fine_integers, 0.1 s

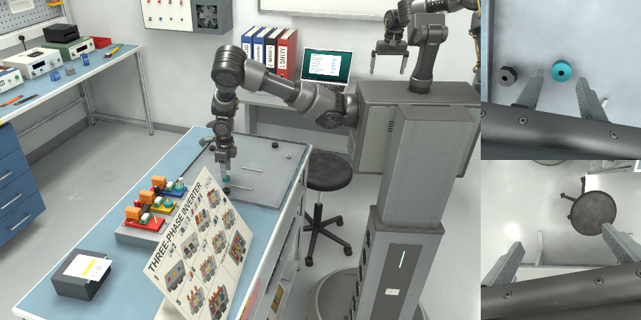R 456 -4 348, 0 0 -100, 0 100 0, 110. L 115 638 50, -1 1 -100, 99 -16 -1, 46. Base. Camera -1118 423 928, 83 10 -55, 11 -99 -3
45629,-355,34759,3,-31413,2,11000,11520,63782,4986,-23868,-20247,71,4570,0,0,0

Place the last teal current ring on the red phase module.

45653,-278,34747,-3,-31408,14,11000,11464,63944,3002,-23864,-20246,82,4570,21,-6,1
